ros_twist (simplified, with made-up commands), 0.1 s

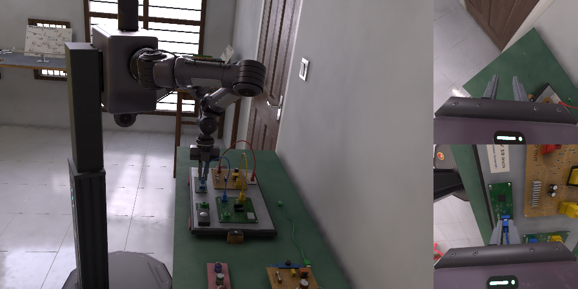R 280 -222 91, -6 -14 -99, 92 -39 0, 11. L 471 148 242, 47 -4 -88, 34 -91 22, 30. Base. Camera -308 -1315 768, 46 79 -40, 88 -47 9

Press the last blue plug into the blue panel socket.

right_twist: {linear: {x: -0.004, y: 0.002, z: -0.003}, angular: {x: 0.00, y: 0.00, z: 0.00}}
right_gripper: {position: 0.000}
left_twist: {linear: {x: 0.000, y: 0.000, z: 0.000}, angular: {x: 0.00, y: 0.00, z: 0.00}}
left_gripper: {position: 0.030}
cmd_vel: {linear: {x: 0.000, y: 0.000}, angular: {z: 0.00}}
